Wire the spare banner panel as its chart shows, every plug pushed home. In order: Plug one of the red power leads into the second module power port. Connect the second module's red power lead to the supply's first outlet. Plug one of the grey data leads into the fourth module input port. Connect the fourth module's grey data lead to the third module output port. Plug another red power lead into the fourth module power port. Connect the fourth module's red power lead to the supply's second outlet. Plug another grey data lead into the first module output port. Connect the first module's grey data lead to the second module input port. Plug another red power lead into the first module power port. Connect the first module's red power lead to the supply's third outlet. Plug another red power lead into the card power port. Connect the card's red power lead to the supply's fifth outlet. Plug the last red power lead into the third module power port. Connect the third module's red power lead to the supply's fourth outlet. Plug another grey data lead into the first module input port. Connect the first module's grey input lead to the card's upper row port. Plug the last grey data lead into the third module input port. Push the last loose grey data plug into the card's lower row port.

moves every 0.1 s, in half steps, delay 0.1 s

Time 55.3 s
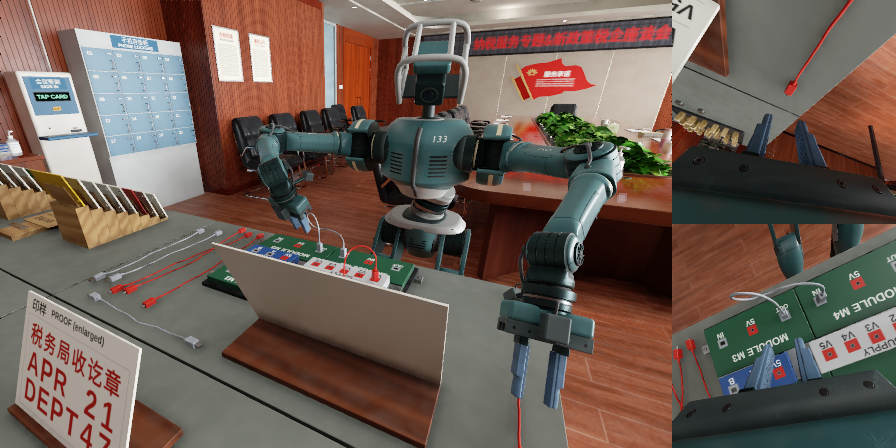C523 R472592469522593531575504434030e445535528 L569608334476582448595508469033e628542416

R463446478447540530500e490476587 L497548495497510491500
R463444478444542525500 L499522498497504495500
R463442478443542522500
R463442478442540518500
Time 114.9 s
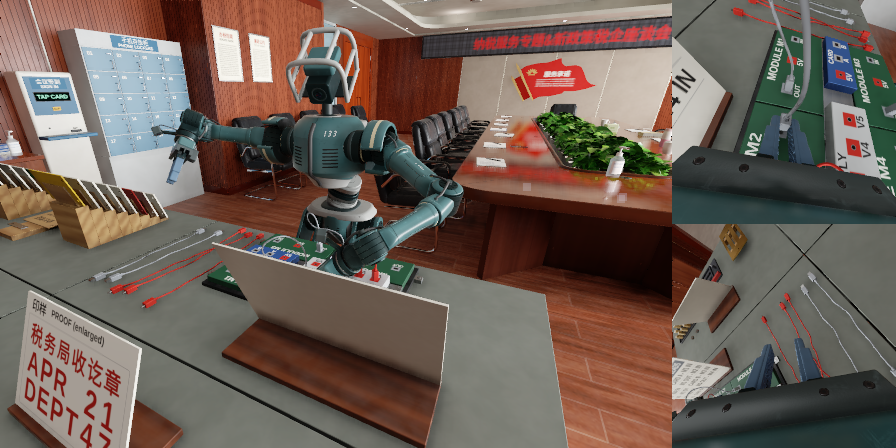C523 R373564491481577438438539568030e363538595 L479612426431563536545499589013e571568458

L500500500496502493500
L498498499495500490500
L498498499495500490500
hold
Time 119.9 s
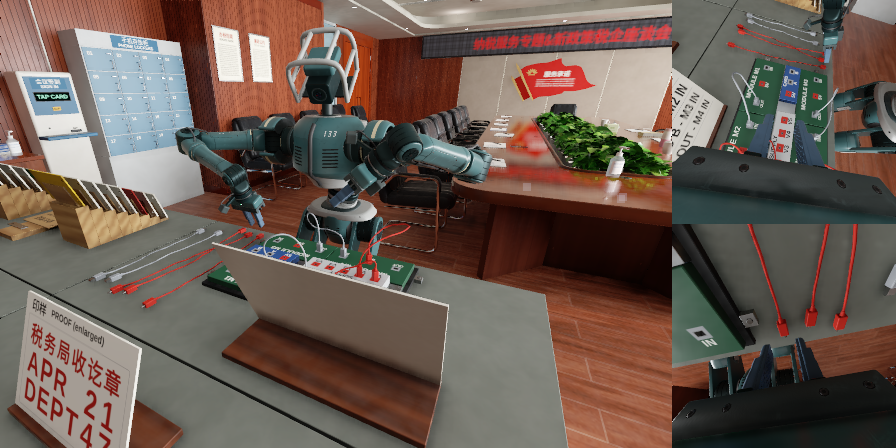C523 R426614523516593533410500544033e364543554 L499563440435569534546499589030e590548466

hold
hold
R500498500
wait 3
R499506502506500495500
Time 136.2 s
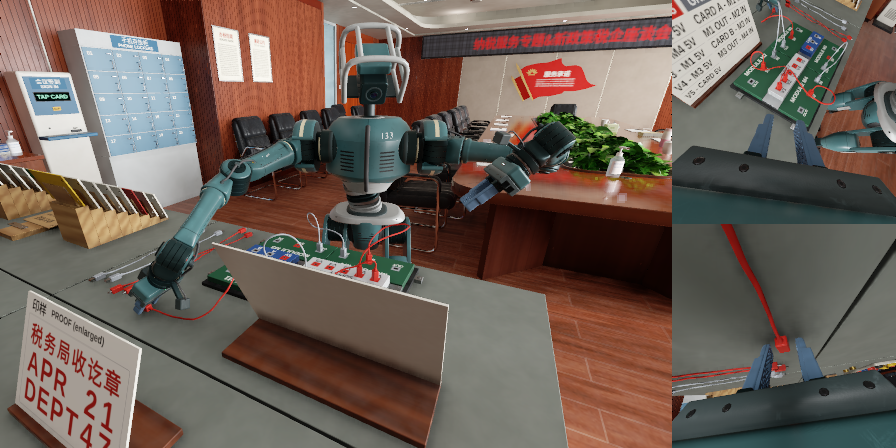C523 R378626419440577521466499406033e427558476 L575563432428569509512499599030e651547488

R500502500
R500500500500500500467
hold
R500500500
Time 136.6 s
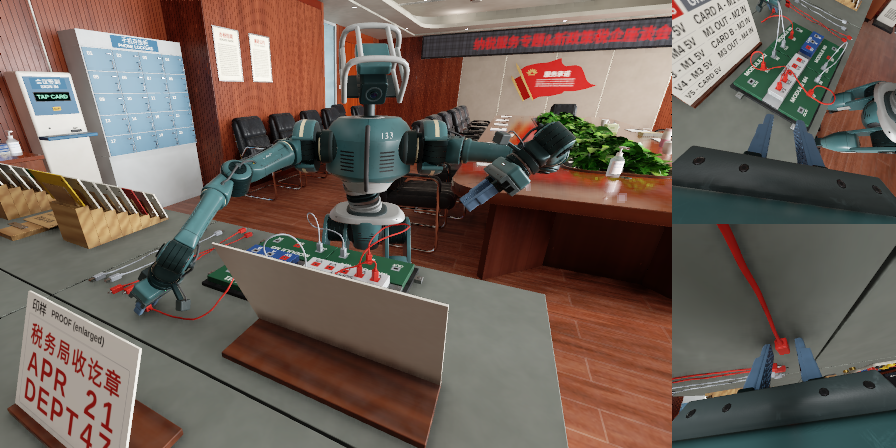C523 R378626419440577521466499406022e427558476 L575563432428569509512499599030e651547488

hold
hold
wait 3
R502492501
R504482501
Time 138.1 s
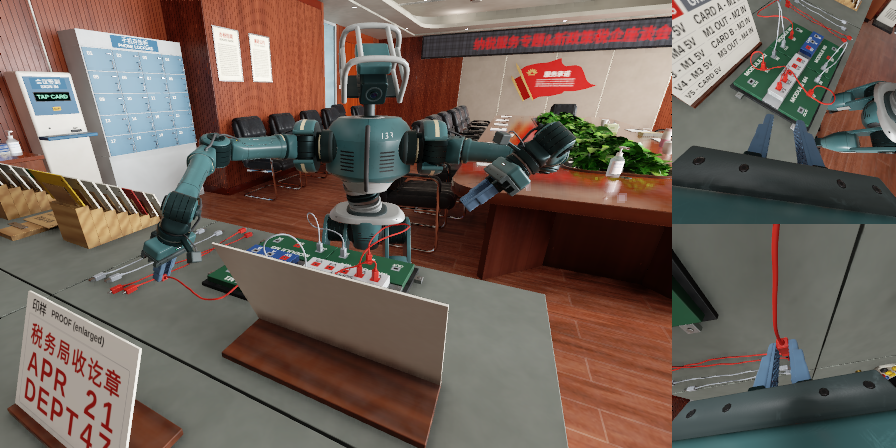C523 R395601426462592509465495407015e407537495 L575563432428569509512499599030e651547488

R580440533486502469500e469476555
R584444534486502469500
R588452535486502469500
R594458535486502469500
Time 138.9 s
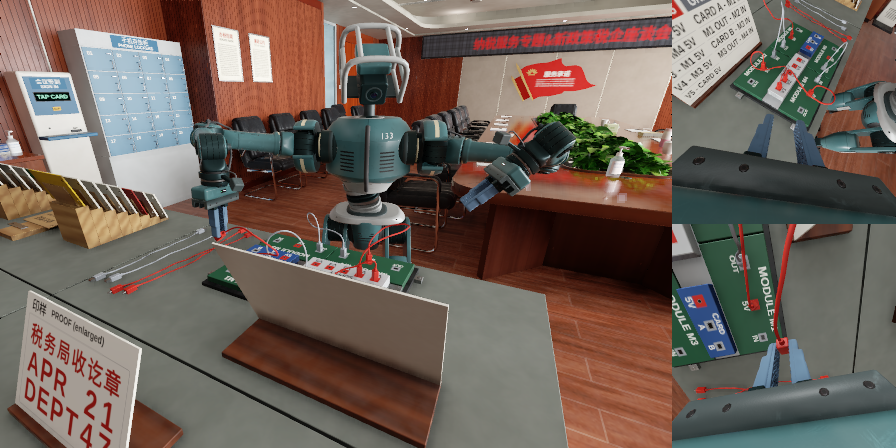C523 R433582441505599490460493409015e397534514 L575563432428569509512499599030e651547488

R603476525488502469500
R606474524486502469500e495498517
R605472519486500469500e500492508
R605472513488500469500
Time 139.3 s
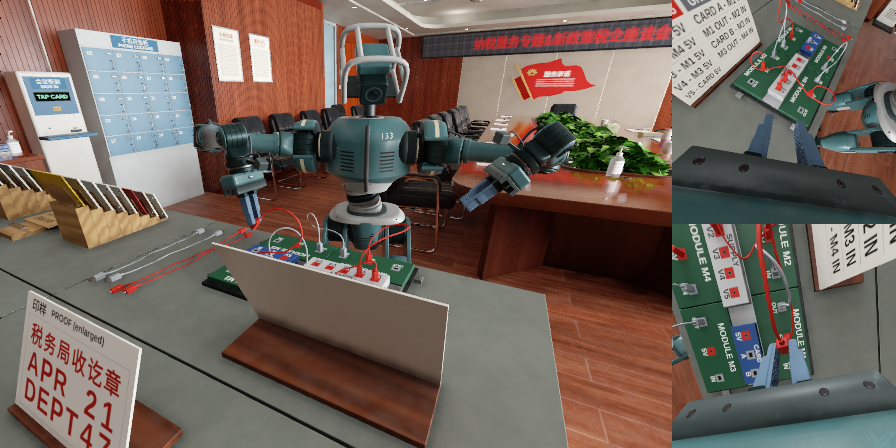C523 R452578446523596482458493410015e396534517 L575563432428569509512499599030e651547488

R606472507488500469500
R606472503488502469500
R605470498489502467500
R605468492489500467500
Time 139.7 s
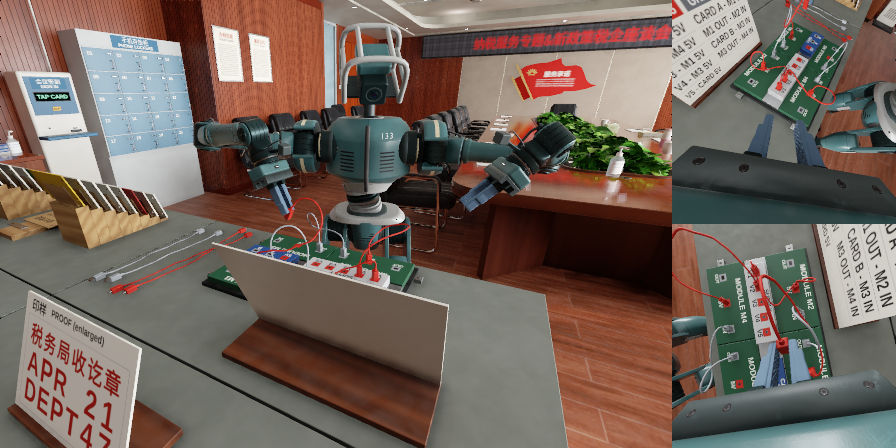C523 R474572448543587474456495410015e398534513 L575563432428569509512499599030e651547488

R594470487487500467500
R582476483485500466500e508502480
R566496482488502469500
R548522485491502474500
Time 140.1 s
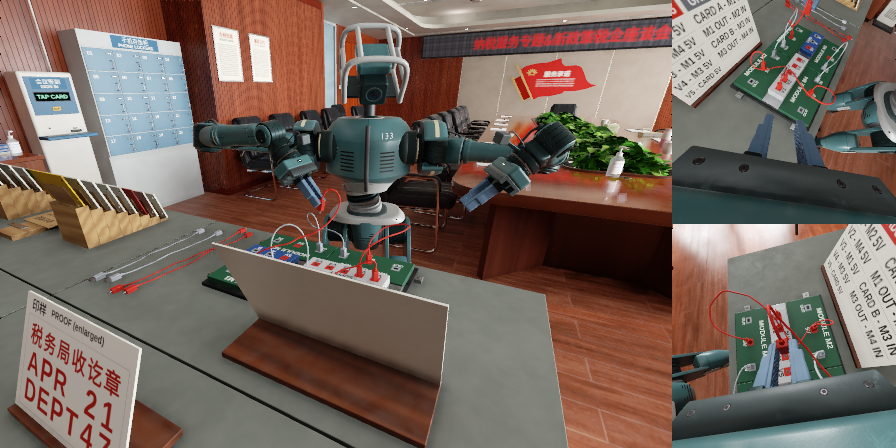C523 R493566445562571467455497411015e400534508 L575563432428569509512499599030e651547488

R535556490494500484500
R526580495496500493500
R525594499
R523596501e509528476
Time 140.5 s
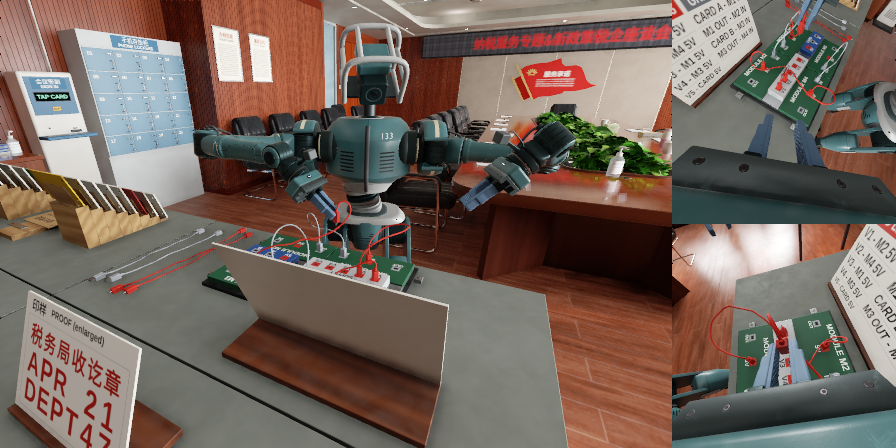C523 R500579443568564464455499411015e401541504 L575563432428569509512499599030e651547488

R519596499e513526472
R513594500500500500500
R506580500
R502566501
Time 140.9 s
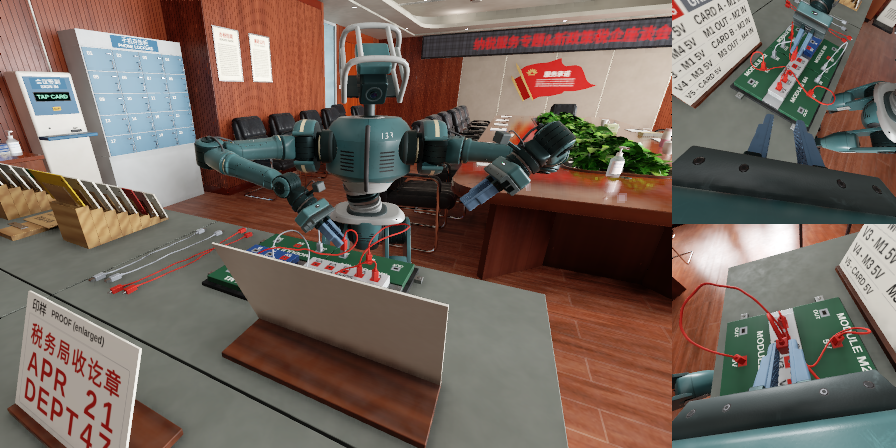C523 R504599443569563464455499411015e403548499 L575563432428569509512499599030e651547488

R500542500
R499526502
R500510500
hold
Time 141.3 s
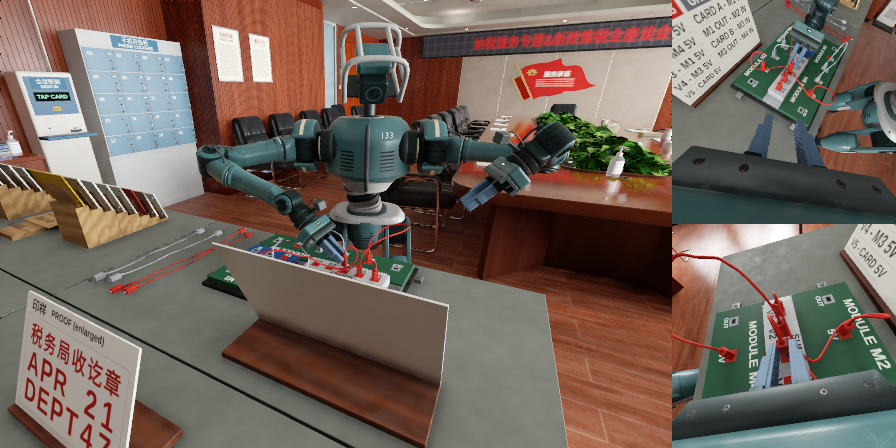C523 R504607443569563464455499411015e404551499 L575563432428569509512499599030e651547488

hold
hold
R500502500
R498504501500498500500
R498508501
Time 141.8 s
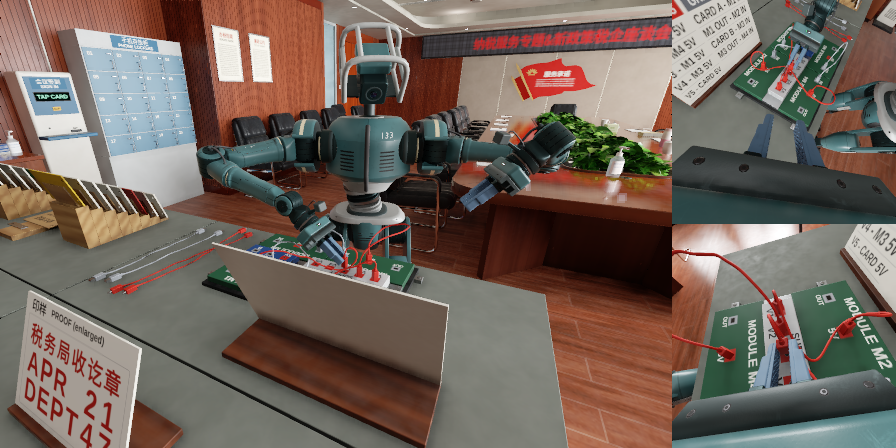C523 R504607443569563465455499411015e404551499 L575563432428569509512499599030e651547488

R500508500
R500510500
R500512500
R499512502
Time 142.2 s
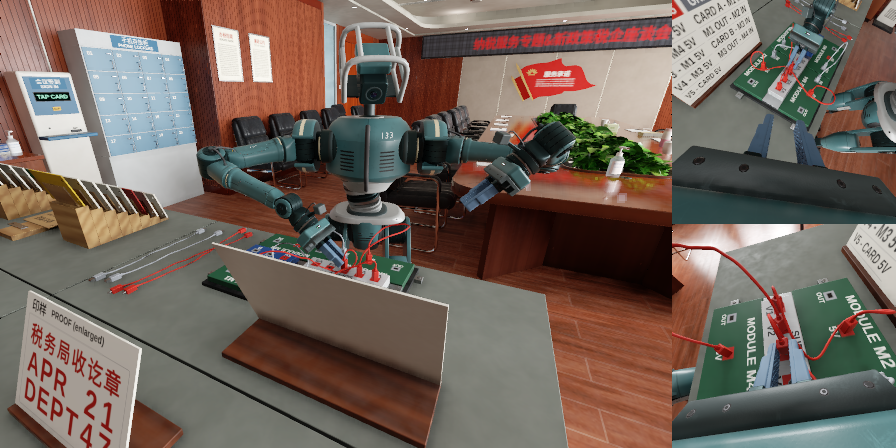C523 R504609443569563464455499411015e404552499 L575563432428569509512499599030e651547488

R499514502502500501500
R499518502
R500524500
R500528500
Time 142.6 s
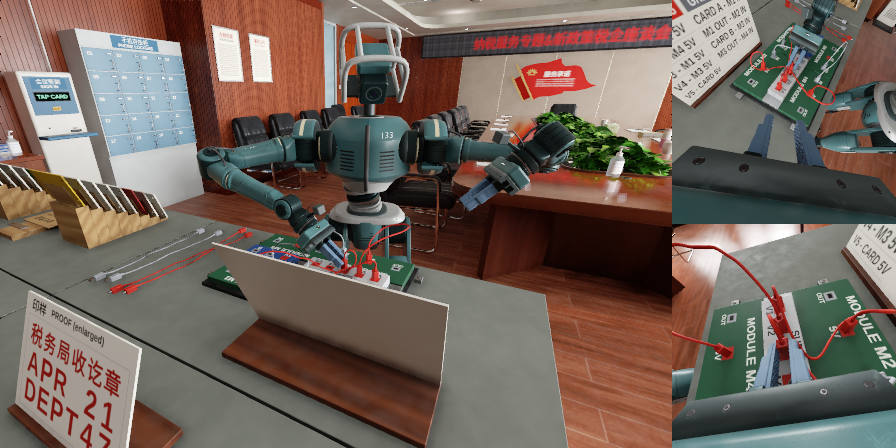C523 R504610443570562464455499410015e404553499 L574563432428569509512499599030e651547488

R500526500
R500530500
R500534500
R501536498
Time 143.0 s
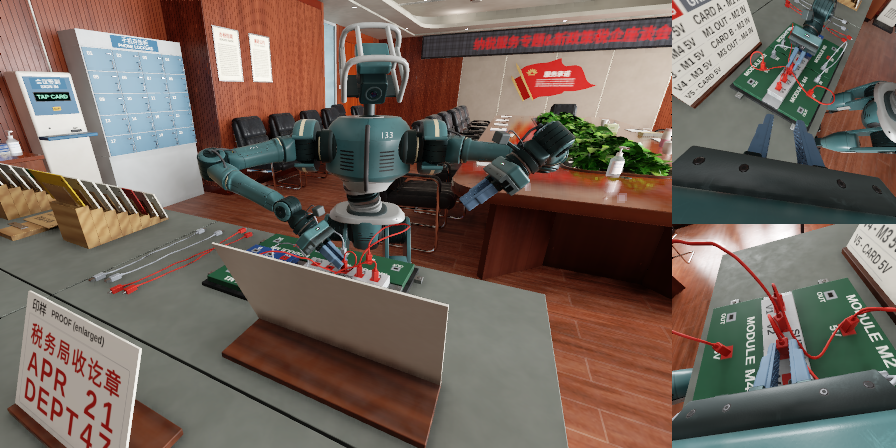C523 R504611443570561464455498411015e404554499 L575563432428569509512499599030e651547488

hold
R500528500
Re508500488
hold
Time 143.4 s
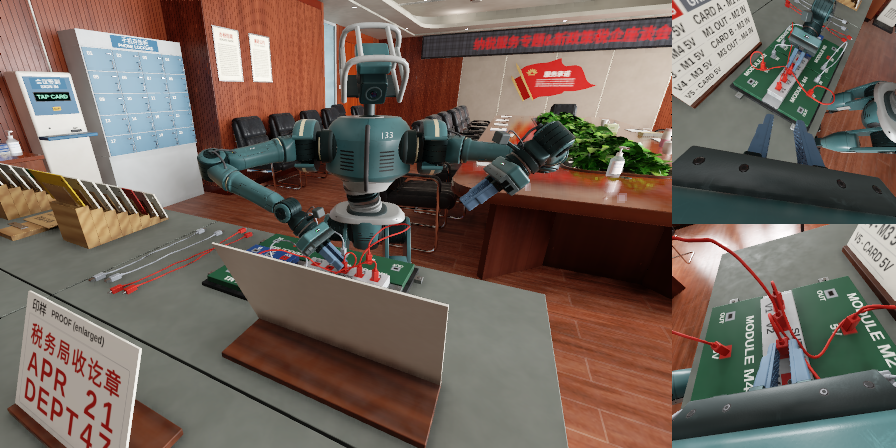C523 R504611443570561464455499411015e404553499 L575563432428569509512499599030e651547488

hold
hold
R500514500
R500504500505500506515
R500500500
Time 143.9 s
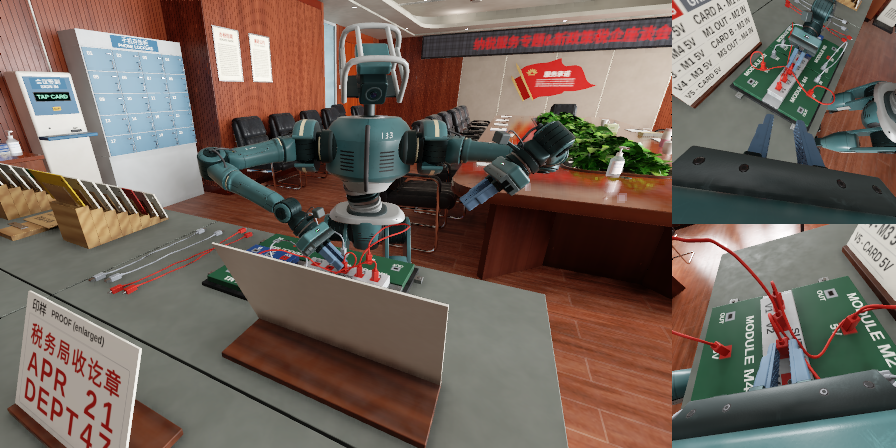C523 R504611443570563465455499411015e404552498 L575563432428569509512499599030e651547488

hold
hold
hold
R493494502
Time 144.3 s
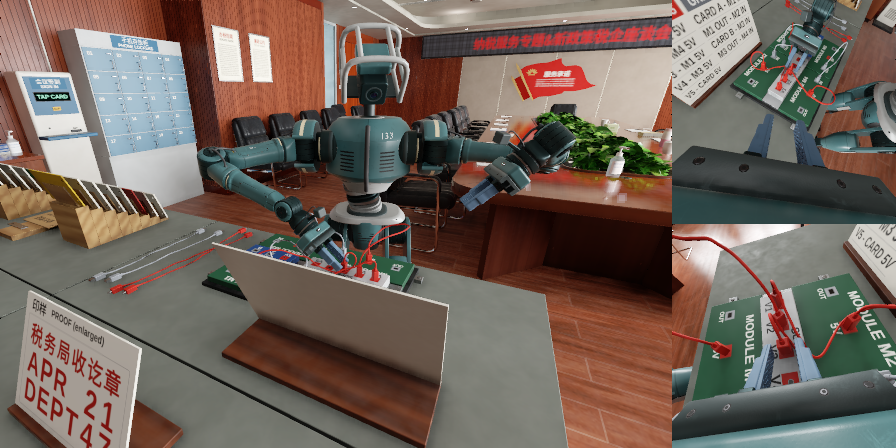C523 R504611443569564465455499410029e405552498 L575563432428569509512499599030e651547488

R486484506
R473470515
R460456521
R446442527
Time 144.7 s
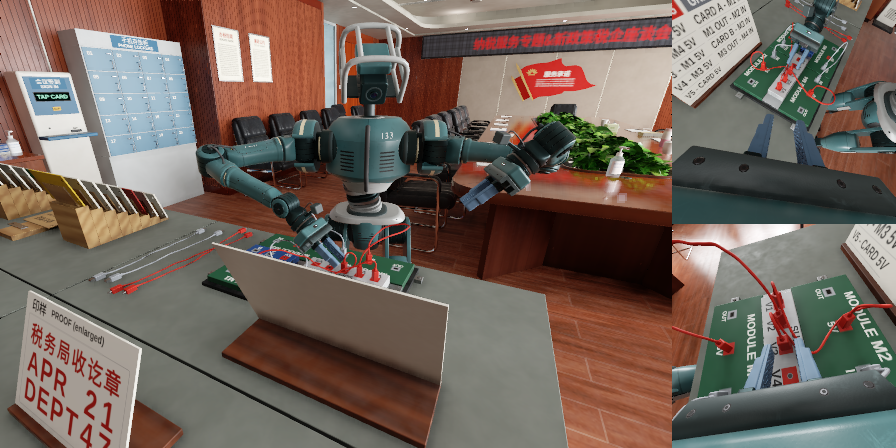C523 R499605446569564465455499411029e401549505 L575563432428569509512499599030e651547488

R439430530
R441420530
R448412528
R458404523
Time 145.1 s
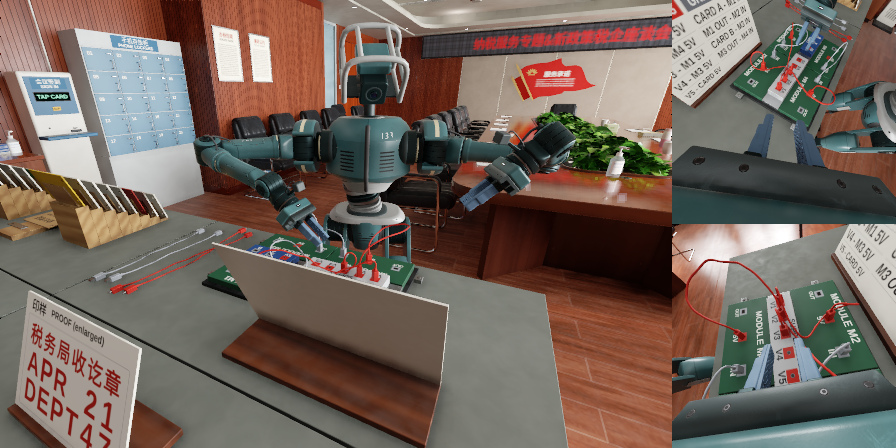C523 R487591452569564465455499411029e394544523 L575563432428569509512499599030e651547488

R468400515
R478406510
R483416507
R490438505
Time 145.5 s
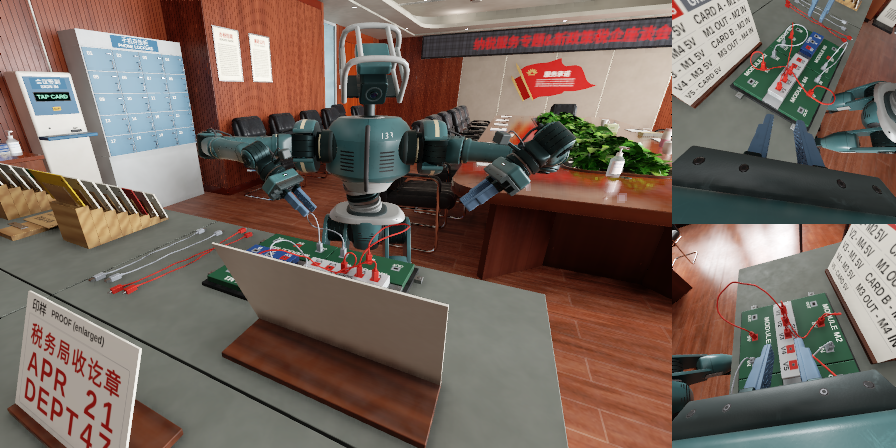C523 R481571455569564465455499411029e393542530 L575563432428569509512499599030e651547488

R495460503
R498480499
hold
hold
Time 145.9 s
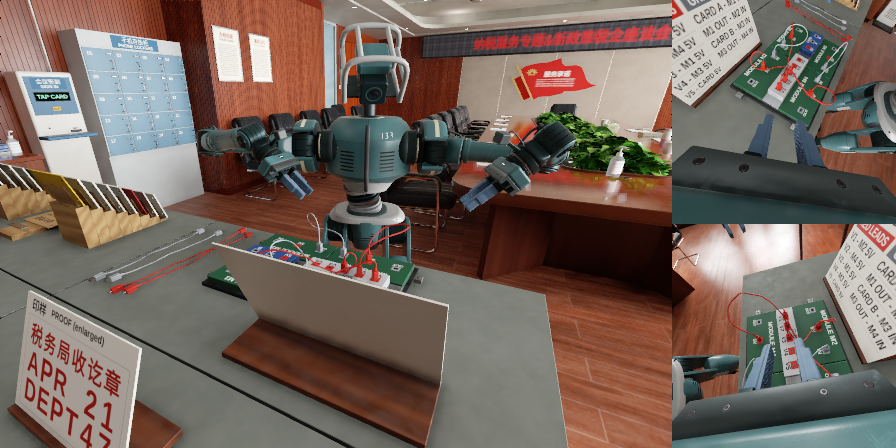C523 R480563455569564465455499411029e393541530 L575563432428569509512499599030e651547488

hold
B500498499
B499495495
B498489489
B497483483
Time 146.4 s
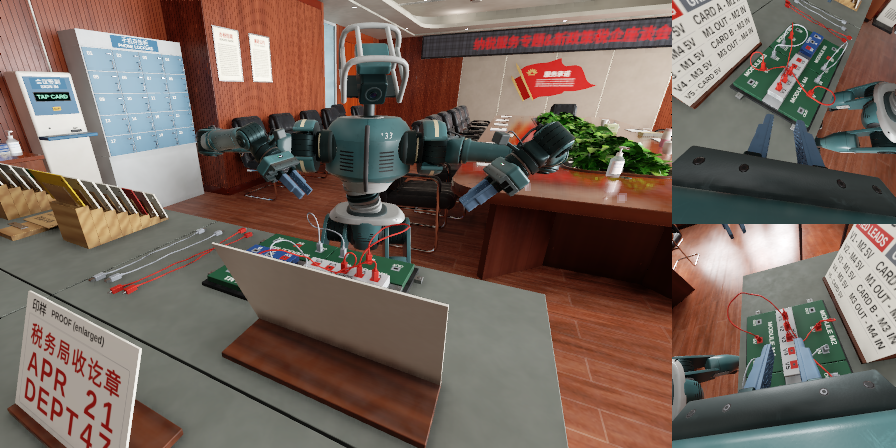C523 R478564456568564465455499411029e391541532 L572563432428569510513499599030e648547487

B496478478
B494474473
B493470469
B493467466
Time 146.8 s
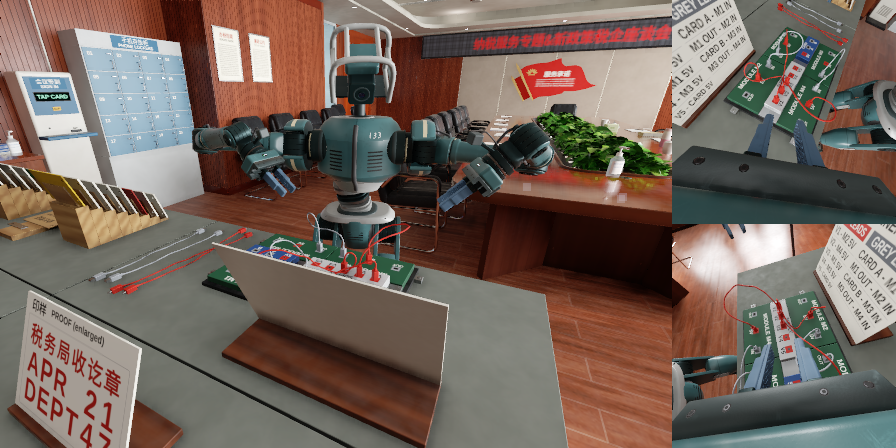C523 R463564463566564460449499414029e380541546 L555563432429569515520499598030e634547482

B493464463
B492463462
B492462462
B492463462
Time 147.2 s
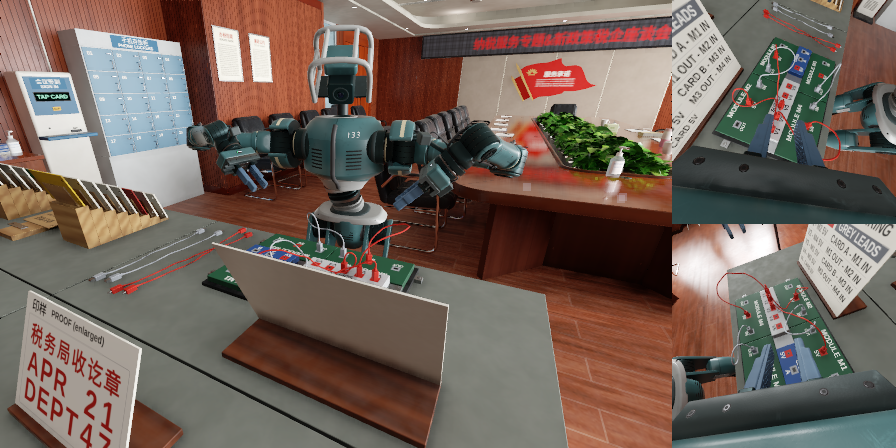C523 R440564476561564453440499420029e366541568 L528563435431569523530499595030e611547476

B493465464
B493468466
B494471470
B495475474
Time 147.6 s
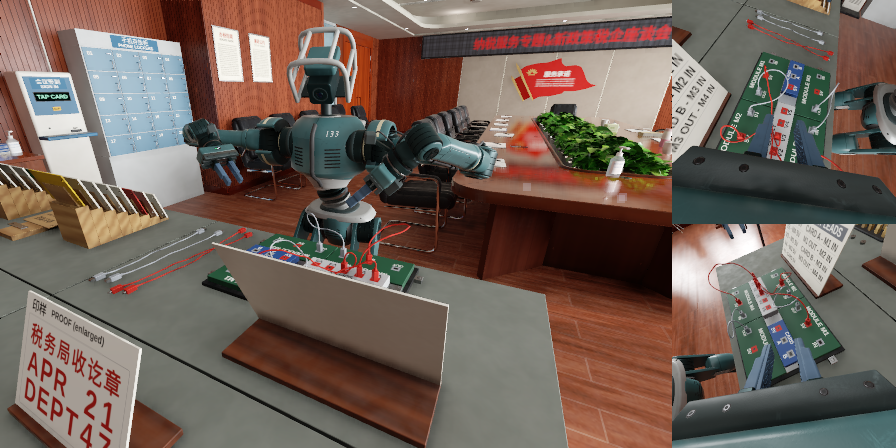C523 R419564490556564447432499427029e356541589 L503563441434569530540499592030e590547473

B496479479
B497485485
B498491490
hold
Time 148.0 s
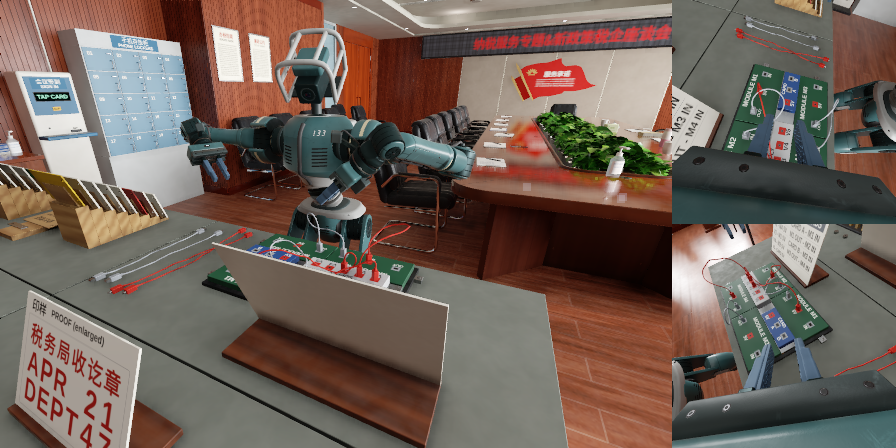C523 R408564499553564444428499431029e352541599 L489563445435569533545499589030e580547472

hold
hold
R489500488498496508503
R472502475495490517500
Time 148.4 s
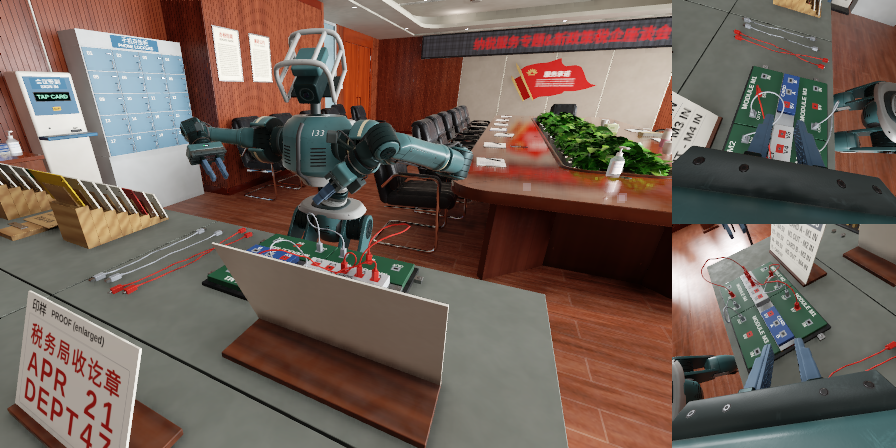C523 R408564500553564444428499431029e352541599 L489563445435569533545499589030e580547472

R452504452491484531500
R436504435490476541500
R420504419489470551500
R410506410487466557500e499478414
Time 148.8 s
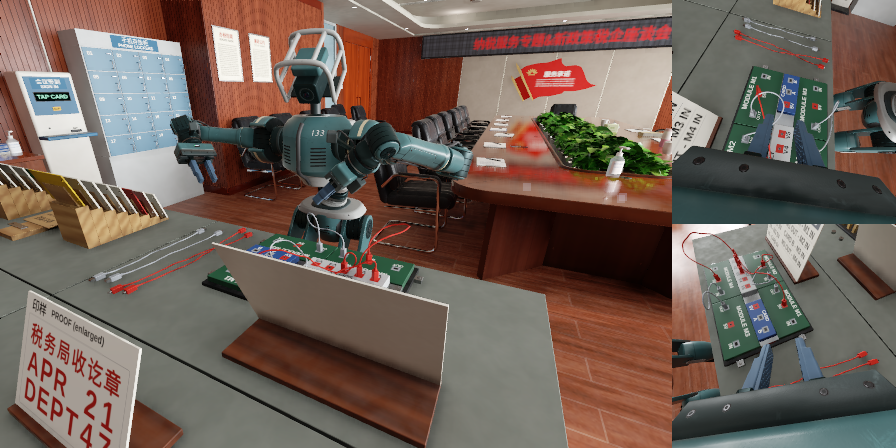C523 R397564489544572446441478422032e350538586 L489563445435569533545499589030e580547472

R407506407488462559500e504476409
R408508410491460558500e511476409
R410518410495458557500
R413528413498458556500
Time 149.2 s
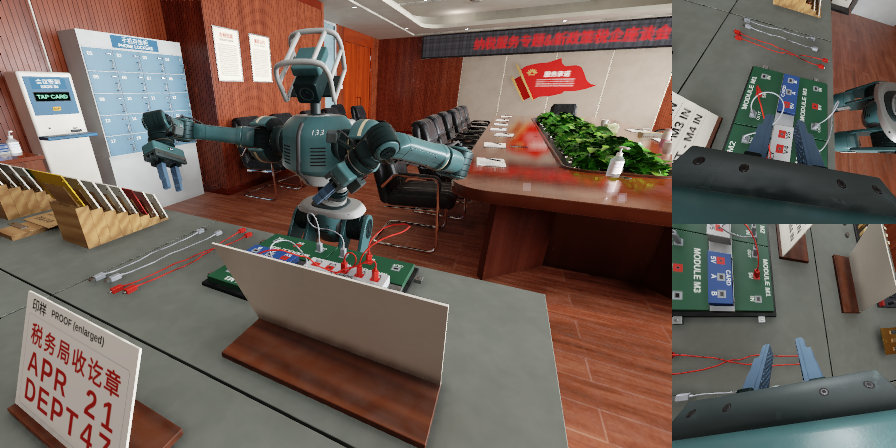C523 R378565470527582450478455414032e352534567 L489563445435569533545499589030e580547472

R418550419500456556500
R425570429503456553500
R434588440507454554500
R444602450509454553500
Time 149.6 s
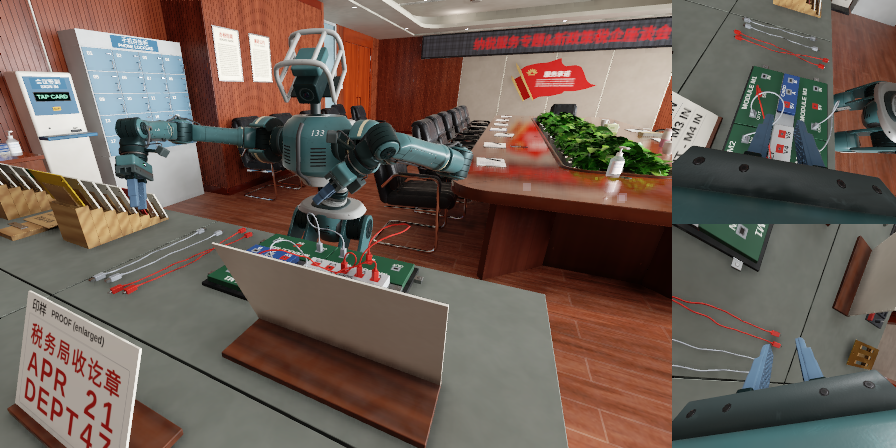C523 R362577453508590457524456413032e358536550 L489563445435569533545499589030e580547472

R452612458513452552500
R458614466517452549500
R467608471516456543500
R472600477516460538500
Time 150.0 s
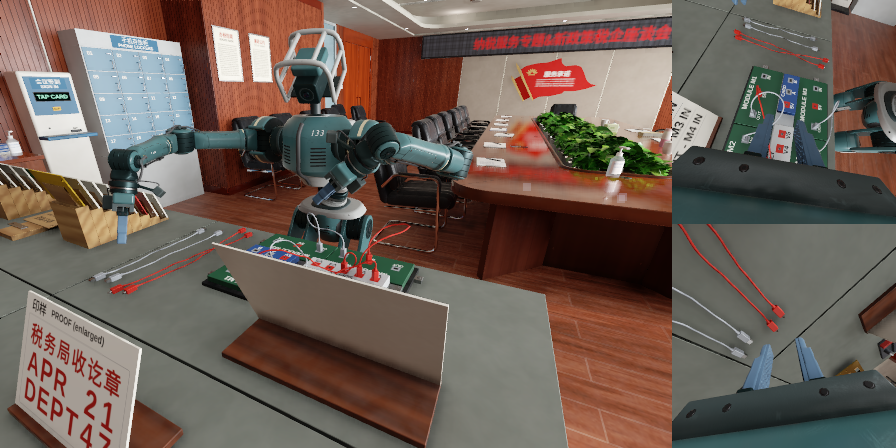C523 R352602444487593467568484428032e364544537 L489563445435569533545499589030e580547472

R480574483512470529500
R486548490507480519500
R493522496503490509500
hold
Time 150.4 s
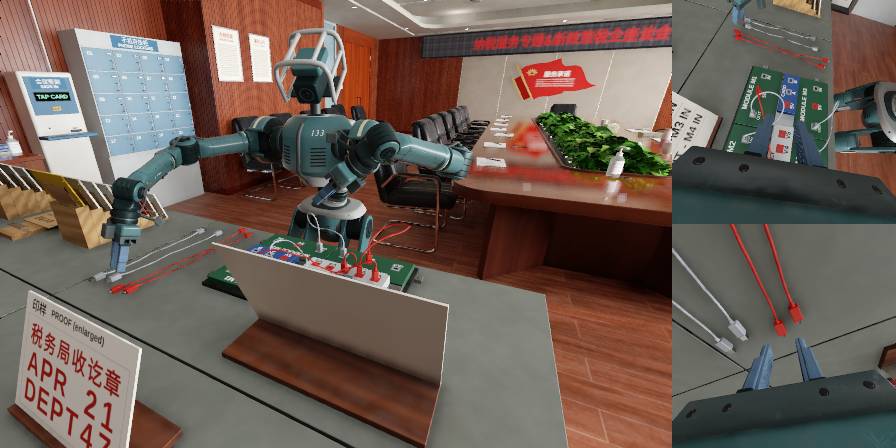C523 R349613442478593470580499440032e369549532 L489563445435569533545499589030e580547472

R500500500
hold
R500502500499500502493
R499506498494500505500e495494509
R497514497487498509500e487494517
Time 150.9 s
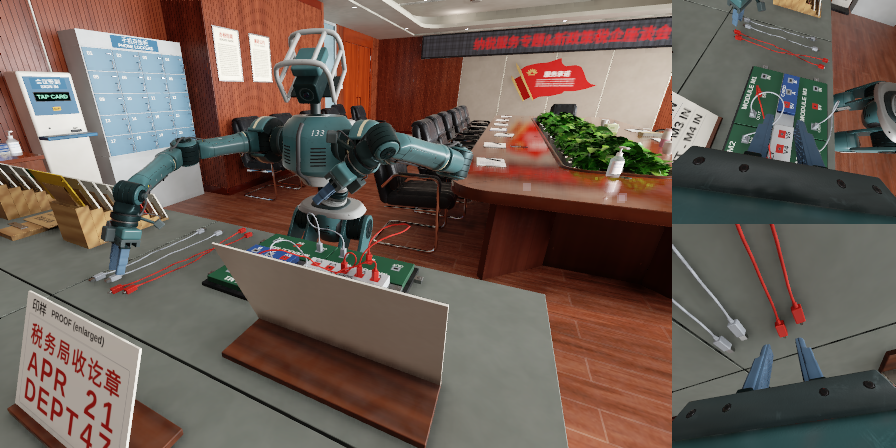C523 R349614441476592469580500440025e368549532 L489563445435569534545499589030e580547472

R493522496478496516500e479500529
R491532495470496522500
R492534491466494523500
R496534493468494522500
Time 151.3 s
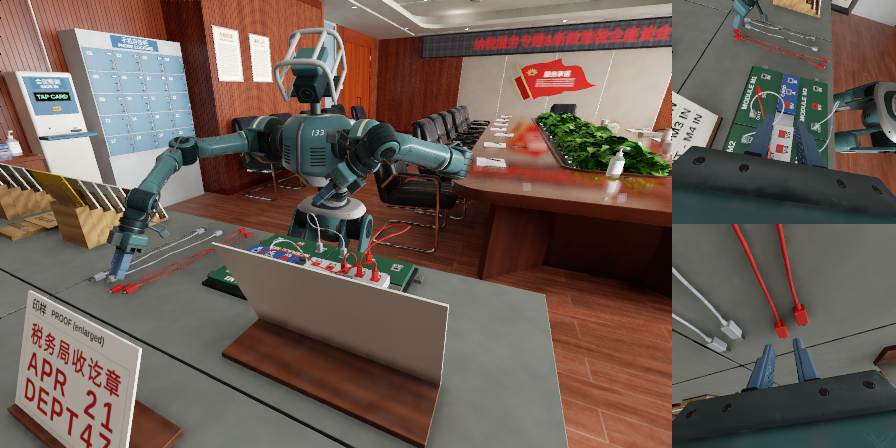C523 R347619440467582454581500442025e364550538 L489563445435569533545499589030e580547472

R497532495476496516500
R499526498484498510500
R498518499
R498512499499500502474
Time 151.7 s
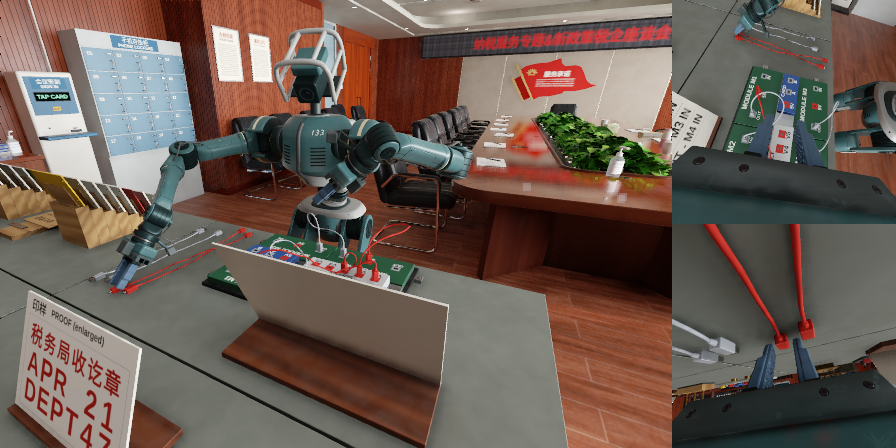C523 R347625440460570441583500444025e363554540 L489563445435569533545499589030e580547472

hold
R500502500
R498500499500500500500
hold
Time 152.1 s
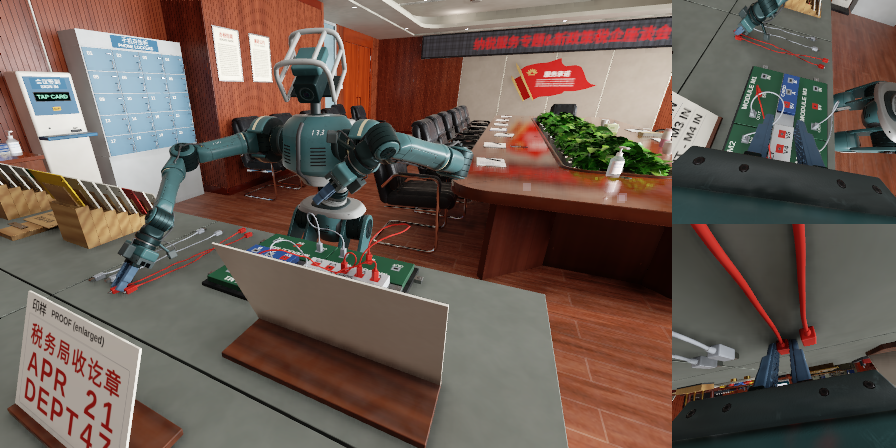C523 R347626439460570441583500444015e364555539 L489563445435569533545499589030e580547472

hold
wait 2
R499500502
hold
hold
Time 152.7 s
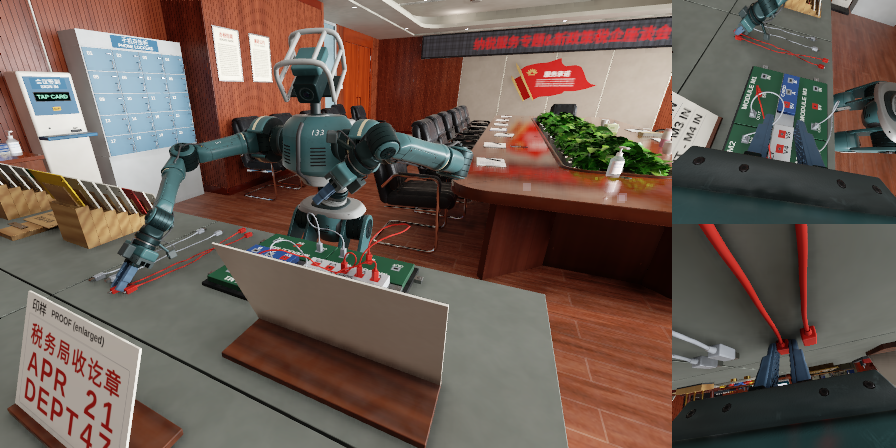C523 R346626440460570441583500444015e363555539 L489563445435569533545499589030e580547472

hold
R499494502
R502484501
R510466503500502494500
R520452504498504485500
